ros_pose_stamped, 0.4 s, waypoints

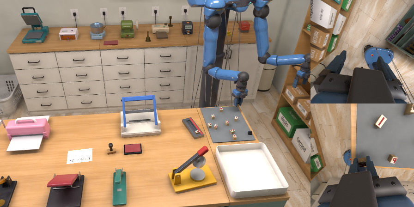R 407 -160 69, 1 0 -100, -9 -100 0, 25. L 451 395 101, 0 0 -100, 0 -100 0, 94. Base. Camera 1580 -1398 1266, -72 36 -60, 44 90 0
right_pose: {position: {x: 0.4068, y: -0.1595, z: 0.0686}, orientation: {x: -0.999, y: 0.047, z: -0.004, w: 0.001}}
right_gripper: {position: 0.0248}
left_pose: {position: {x: 0.4510, y: 0.3955, z: 0.1013}, orientation: {x: 1.000, y: 0.000, z: 0.000, w: 0.000}}
left_gripper: {position: 0.0940}
base: {forward: 0.0000, left: 0.0000, turn_left: 0.000}

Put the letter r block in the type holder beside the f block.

right_pose: {position: {x: 0.4166, y: -0.2204, z: 0.0902}, orientation: {x: -0.959, y: 0.284, z: -0.005, w: 0.002}}
right_gripper: {position: 0.0004}
left_pose: {position: {x: 0.4511, y: 0.3954, z: 0.1013}, orientation: {x: 1.000, y: 0.000, z: 0.000, w: 0.000}}
base: {forward: 0.0000, left: -0.0001, turn_left: 0.000}
